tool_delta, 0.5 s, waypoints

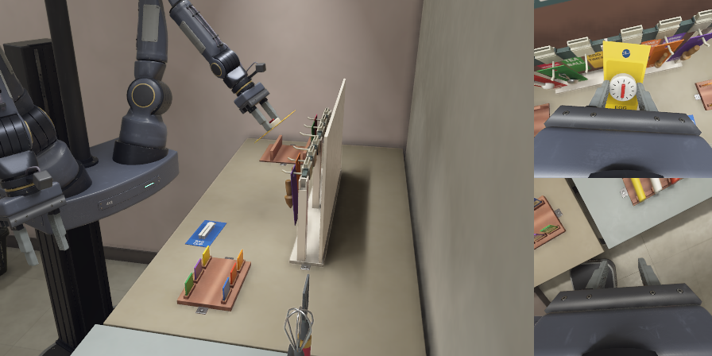R -417 494 793, 21 97 -14, -55 0 -83, 54. L 14 434 1411, 62 75 -23, -46 11 -88, 48. Base. Camera 717, 0 40 92, 100 0 0

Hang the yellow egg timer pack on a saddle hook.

R500500500 L479444514511545490496 B500500500
